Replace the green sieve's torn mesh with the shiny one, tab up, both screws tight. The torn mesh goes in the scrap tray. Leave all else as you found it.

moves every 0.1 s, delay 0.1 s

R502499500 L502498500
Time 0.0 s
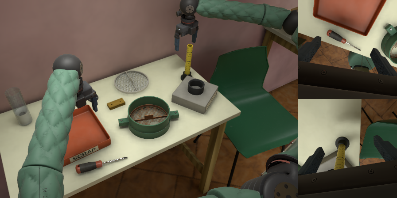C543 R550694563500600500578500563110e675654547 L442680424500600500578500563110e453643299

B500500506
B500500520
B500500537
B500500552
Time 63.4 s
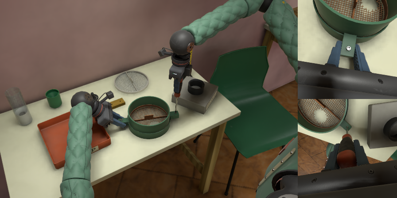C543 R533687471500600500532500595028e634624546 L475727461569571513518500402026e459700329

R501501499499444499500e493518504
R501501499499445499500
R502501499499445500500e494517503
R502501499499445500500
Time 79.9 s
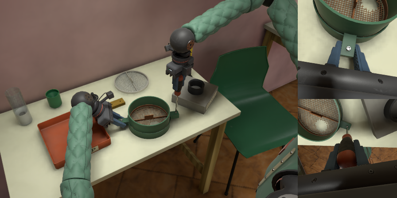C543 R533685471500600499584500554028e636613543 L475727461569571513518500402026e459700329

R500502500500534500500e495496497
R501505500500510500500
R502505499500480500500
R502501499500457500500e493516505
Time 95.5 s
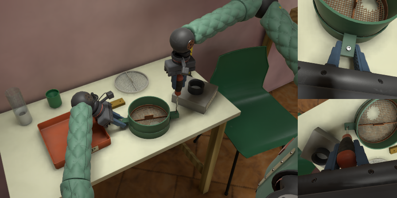C543 R533684471500600500403500477028e632632548 L475727461569571513519500402026e459700329

R501498499500557500500e498489496
R501499499500559500500
R501498499500558500500e498489496
R501498499500557500500
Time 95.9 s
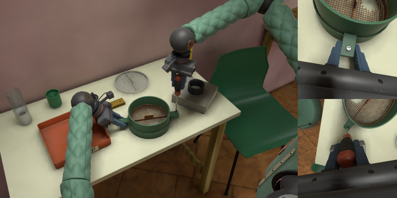C543 R533684471500600500416500554028e634626547 L475727461569571513519500402026e459700329

R501498499500558500500e499487496
R501500499500554500500
R501502499500536500500
R501505499500510500500
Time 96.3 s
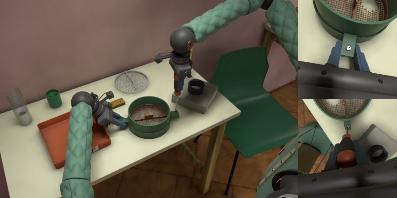C543 R533685471500600500478500598028e635620545 L475727461569571513519500402026e459700329

R501504500500480500500e494510502
R501502499499456500500e494515503
R501501499499443500500
R501501499500442500500e492519504
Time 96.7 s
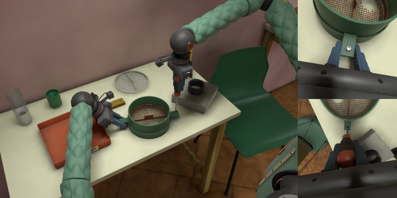C543 R533686471500600500447500584028e634622546 L475727461569571513519500402026e459700329

R501501499499442500500
R501501499499441499500e493518504
R501501499499441499500
R501501499499442499500e493517503
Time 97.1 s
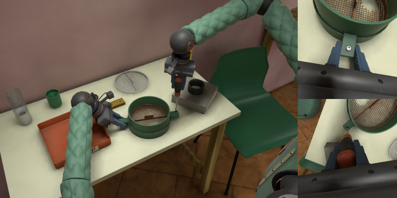C543 R533686471500600501402500518028e633628547 L475727461569571513519500402026e459700329

R501501499499442499500
R502501499499441500500e495517503
R502501499500441500500
R502501499500441499500e493517502
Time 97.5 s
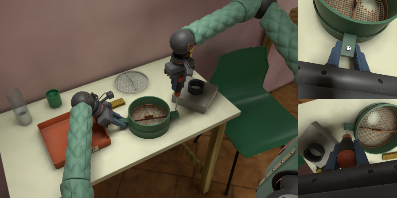C543 R533686471499600501419500441028e632633548 L475727461569571513519500402026e459700329

R501501499500441499500
R501501499500441499500e494516502
R501501500500441499500
R501500500500446499500e495514502
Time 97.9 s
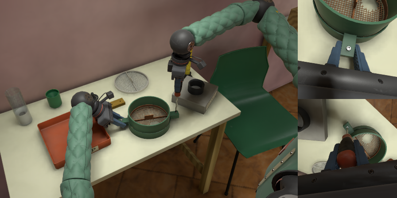C543 R532686471499600501488501401028e631638549 L475727461569571513519500402026e459700329

R502500500500464499500
R502500500500485500500
hold
hold
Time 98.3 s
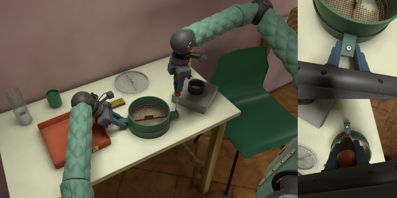C543 R533686471499600500530501405028e631641550 L475727461569571513519500402026e459700329

L501498500500500500524
hold
hold
hold
hold
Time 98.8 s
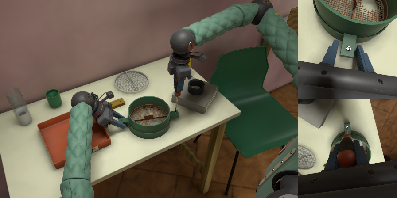C543 R533686471499600500530501405028e631641550 L475727461569571513518500402049e459700329

R501500499500500499500
hold
hold
hold
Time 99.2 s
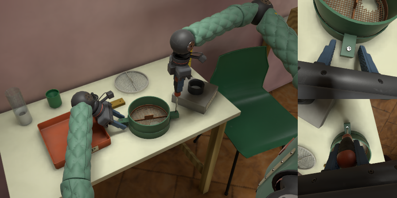C543 R533686471499600500530501405028e630641550 L475727461569571513519500402050e459700330

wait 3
L500499498
hold
hold
L501498500
R501499500 L500497500
R501493500 L495493498
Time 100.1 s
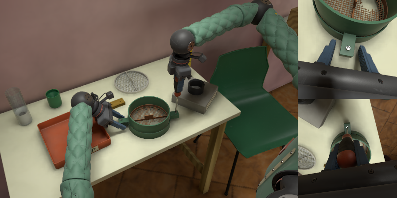C543 R533686471499600501530501405028e630641550 L475727460569571513519500402050e459700329

R501483499 L490487497500499500500
R502467498e496486496 L485479496496495502500e497486503
R503456494e495480494 L483475495491491505474e495477505
R505455481e489478492 L485475496485485508500e494471505
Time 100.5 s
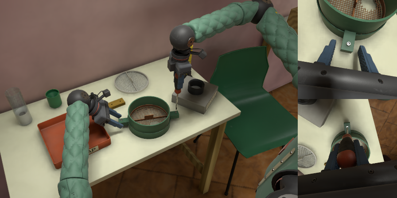C543 R533680471500600500530500405028e630638549 L471723460569572514521498402050e459697329

R506461467e481479489 L490477497480479510500e495468507
R508475455e474482487 L494478499479475511500e496468507
R510488449e470487487 L497478499481474512500e496469507
R510495448e469490486 L502479500482474512500e498470508
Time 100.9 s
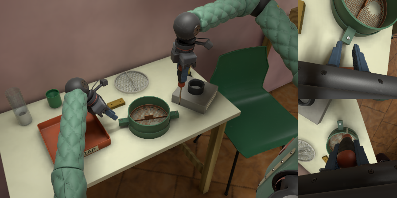C543 R535665459500600500530500405028e625628545 L466714459555583511548479415024e456683329

R510497451e469490485 L507480501483473512500e498470509
R508498463 L512485502485472512500
R506498475 L516489503486472513500
R504499488 L519496504488471513500
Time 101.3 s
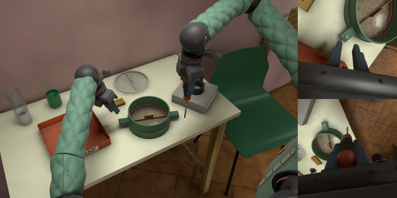C543 R538664440500600501530501405028e613622539 L468707459536593507580474446024e455670330

L521499505489470513500
L521501504491469514500e501482514
L519500503493470514500e502481518
L517499503495474512500e502485516
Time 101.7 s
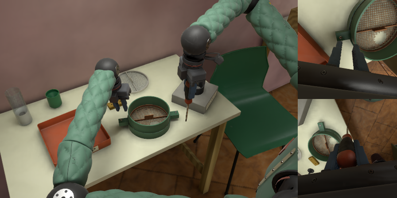C543 R538664437500600500530500405028e611621538 L476706461515599503598486487024e455662334

L514500502496479510500e502491515
L508498502498488506500
L504500500499495502500
hold
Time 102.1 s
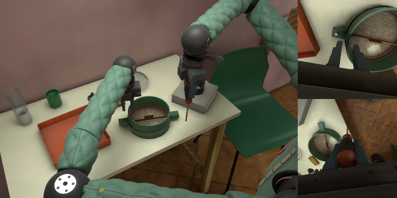C543 R538664437500600500530500405028e611621538 L481707462500600500598500517024e456656338

hold
L501504499
L501512499
L501523500
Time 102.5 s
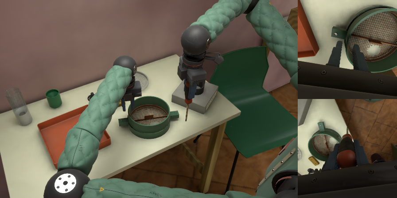C543 R538664437500600500530500405028e611621538 L481707462500600500598500518024e456656338

L501529500
L501525500
L501517499
L501507499
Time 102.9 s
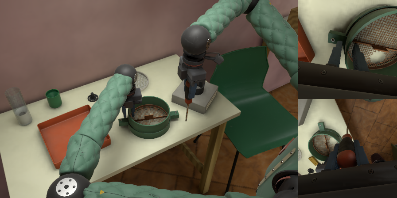C543 R538664437500600500530500405028e611621538 L481718462500600500598500518024e456662338

L501503499
hold
hold
hold
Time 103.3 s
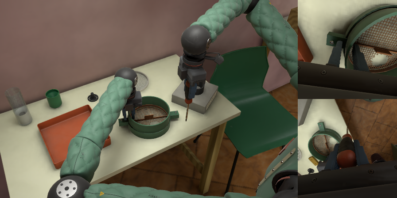C543 R539664437500600500530500405028e611621538 L481721462500600500598500518024e456664338

L501498500500500500476
hold
hold
hold
hold
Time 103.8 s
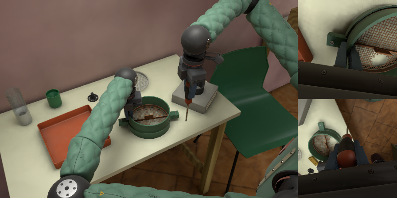C543 R538664437500600500530500405028e611621538 L481720462500600500598500518004e456663338

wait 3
L501495499
L501491499e500497502
L501485500e501494503
L501481500e501492504
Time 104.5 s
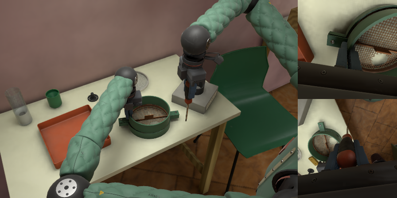C543 R538663437500600500530500405028e611621538 L481719462500600499598501518004e456663338

Re499507501 L501480500e501496503
L501476500
L501484499
L502497499
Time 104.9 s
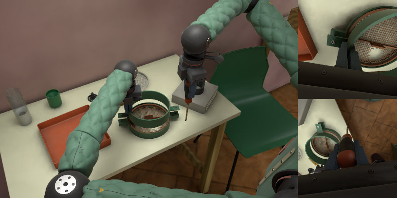C543 R538663437500600500530500405028e611621538 L481711462499600500598501518004e456658338

L500499500
hold
L501497500501500499500
hold
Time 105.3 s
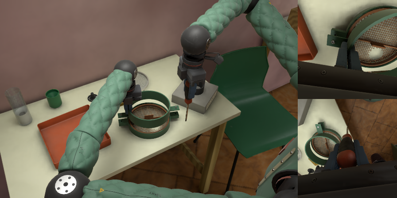C543 R538664437500600500530500405028e611621538 L481712462499600499598501518004e456658338

L498497497
L490498493500502499500
L478498487500504499500
L465497480500506499500
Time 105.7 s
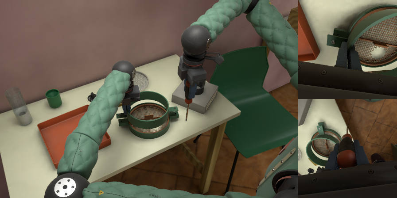C543 R539664437500600500530500405028e611621538 L478712460500600500599500516004e456659337

L456497475500508499500e499503475
Re499505501 L452497473501508499500e499502475
L450496473501508499500
L450495473500509500500
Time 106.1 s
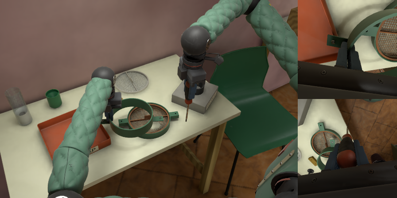C543 R538663437500600500530500405028e612622538 L459711451500600500600500505004e455659326

L451500473500509500500
L450497473500509500500e501502483
L451497473500508499500
L451496473500508500500
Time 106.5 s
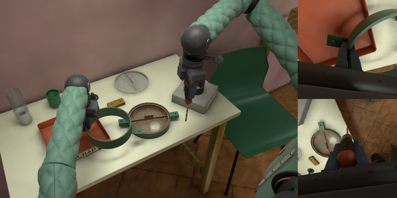C543 R538664437500600500530500405028e612621538 L438711440500600500600500491004e455660315

L451497474500509500500
L450497473500509500500e500502495
L451497474500509499500e500501498
L451496473500508500500e499501502
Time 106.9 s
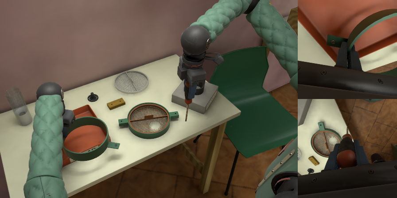C543 R538663437500600500530500405028e612621538 L417711429500600501598500478004e455660308

L452498473499508500500e500503503
L451496473499508500500
L451496474500509499500
L451497474500509500500
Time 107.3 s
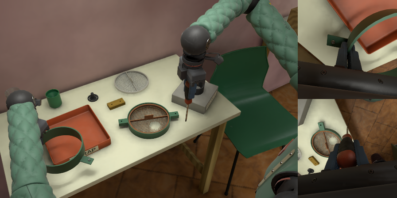C543 R538664437500600500530500405028e612621538 L396711418500600500594500466004e456660306

L451499473500509500500e498502516
L452502474499508500500
L461512479499508500500
L477530488499507500500
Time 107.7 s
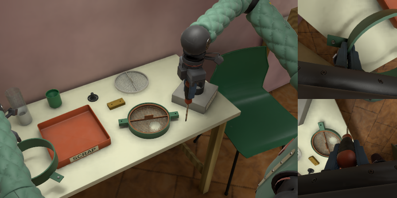C543 R538664437500600500530500405028e612621538 L375712407501600500589499454004e455660308

L490536495500505500500
L499529499
L502516500e498509514
L503508501
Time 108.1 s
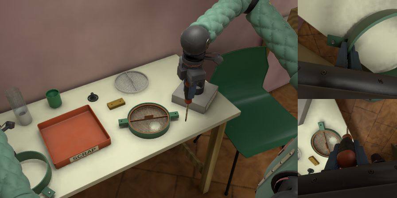C543 R538664437500600500530500405028e612621538 L370726405500600501586500449004e455667309

L502502501
L502500501
hold
hold
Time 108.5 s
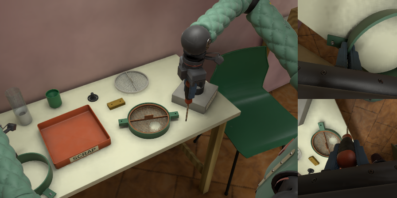C543 R538664437500600500530500405028e612621538 L370728405500600500586500449004e455667310

hold
L502498500500500500520
hold
hold
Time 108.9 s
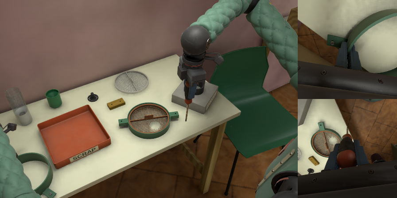C543 R538664437500600500530500405028e612621538 L370728405500600500586500449013e455667310

L501498500
hold
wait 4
L503497500
hold
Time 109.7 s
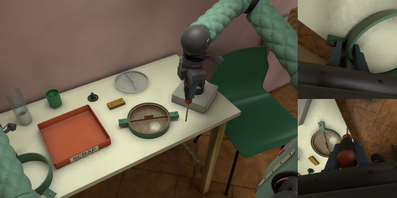C543 R538664437500600500530500405028e612621538 L370728405501600500586499449024e455667310

hold
hold
L501490501
L502480501
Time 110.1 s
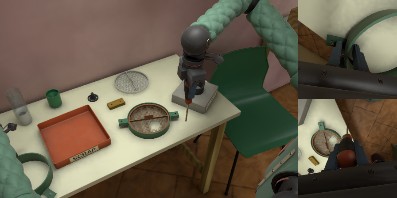C543 R538664437500600500530500405028e612621538 L370727405501600500586499449024e455667310

L505464502500501501500
L510455504500503501500
L525461511500506500500e500486504
L541477519500508500500e499492502
